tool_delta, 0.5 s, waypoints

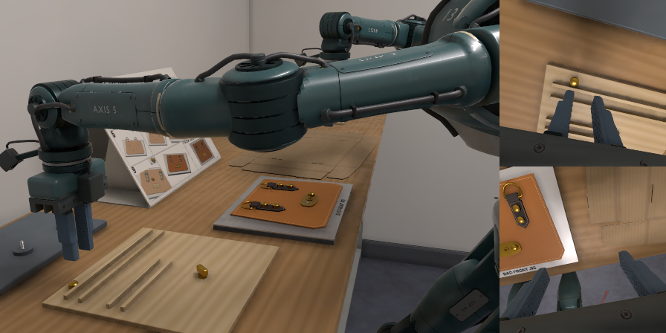R 195 204 1104, 0 100 0, 30 0 95, 92. L -252 304 623, 1 100 0, 29 0 96, 24. Base. Camera 371, 0 28 96, 100 1 0

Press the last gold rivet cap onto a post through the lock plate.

R500500500 L509487517501500503500 B500500500
